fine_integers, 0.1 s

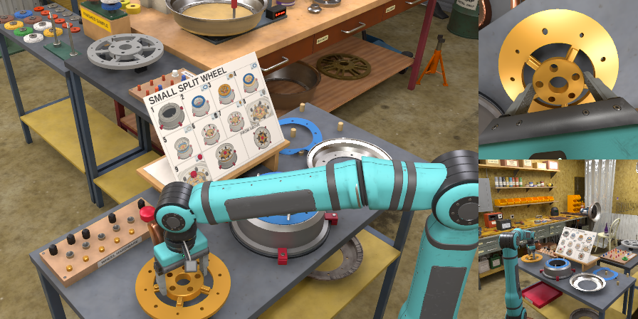R 376 468 40, 0 0 -100, -9 100 0, 95. Base. Camera -378 736 986, 70 -38 -60, -46 -89 2
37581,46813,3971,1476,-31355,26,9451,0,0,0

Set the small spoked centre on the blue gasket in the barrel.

38392,44343,10297,575,-31414,-29,7460,7,-6,1
